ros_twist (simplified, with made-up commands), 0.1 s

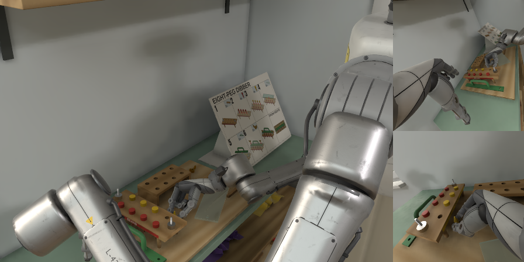R 526 2 41, 11 74 -67, 99 -15 0, 1, tips 16 37 134, 18 60 135, 7 47 77, -11 44 69. L 533 312 219, 12 -34 -93, -55 76 -34, 104, tips 9 10 133, 25 -112 135, 7 -113 135, -11 -113 131. Camera 44 778 759, 42 -79 -44, -88 -48 2

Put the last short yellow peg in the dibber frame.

right_twist: {linear: {x: 0.004, y: -0.046, z: -0.002}, angular: {x: -0.61, y: 0.02, z: 0.18}}
right_gripper: {position: 0.000}
right_thumb: {thumb_x: 0.000, thumb_y: 0.000, thumb_z: 0.000}
right_index: {index_x: 0.000, index_y: 0.000, index_z: 0.000}
right_middle: {middle_x: 0.000, middle_y: 0.000, middle_z: 0.000}
right_ring: {ring_x: 0.000, ring_y: 0.000, ring_z: -0.013}
left_twist: {linear: {x: 0.000, y: 0.000, z: 0.000}, angular: {x: 0.00, y: 0.00, z: 0.00}}
left_gripper: {position: 0.104}
left_thumb: {thumb_x: 0.000, thumb_y: 0.000, thumb_z: 0.000}
left_index: {index_x: 0.000, index_y: 0.000, index_z: 0.000}
left_middle: {middle_x: 0.000, middle_y: 0.000, middle_z: 0.000}
left_ring: {ring_x: 0.000, ring_y: 0.000, ring_z: 0.000}
